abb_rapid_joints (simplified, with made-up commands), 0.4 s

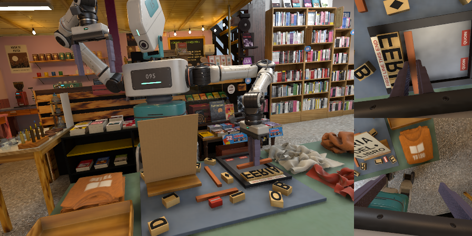R joints 155 34 -114 99 -37 100 -122, 338 -156 483, 0 0 -100, 0 -100 0, 128. L joints 81 101 -106 126 74 -70 -40, 259 452 65, -2 4 -100, -92 -39 0, 16. Torso joints 392. Base. Camera 1018 297 423, -96 -20 -20, -19 98 -8
T_ROB_R: MoveAbsJ [154.6,33.7,-113.8,98.5,-37.1,99.8,-122.1], v10, fine, tool0;
T_ROB_R: g_MoveTo 128.0;
T_ROB_L: MoveAbsJ [80.6,101.5,-106.2,125.7,74.4,-70.3,-39.9], v10, fine, tool0;
T_ROB_L: g_MoveTo 16.0;
Set_torso [391.8];
Set_base [0.0,0.0,0.0];

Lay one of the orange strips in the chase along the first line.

T_ROB_L: MoveAbsJ [78.4,99.2,-108.6,123.8,72.2,-65.9,-38.4], v60, fine, tool0;
T_ROB_L: g_MoveTo 11.1;
Set_base [-0.2,0.0,0.0];
